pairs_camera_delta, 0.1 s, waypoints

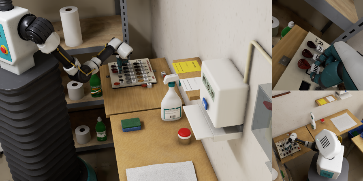R -100 -131 2307, -4 79 61, -14 -60 78, 8, tips 15 30 124, 16 62 125, 7 45 63, -10 43 56, -22 41 51. Base. Camera 2092, -5 -81 -58

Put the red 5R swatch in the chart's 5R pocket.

position x=-2 y=+2 z=+1 rotation rx=-0.3 ry=-0.6 rz=+0.8 grip=-8 thumb thumb_x=+1 thumb_y=+13 thumb_z=-4 index index_x=+2 index_y=-13 index_z=-4 middle middle_x=+0 middle_y=+0 middle_z=+0 ring ring_x=+0 ring_y=+0 ring_z=+0 little little_x=+1 little_y=-1 little_z=+1 | base forward=+0 left=-1 turn_left=+0.0
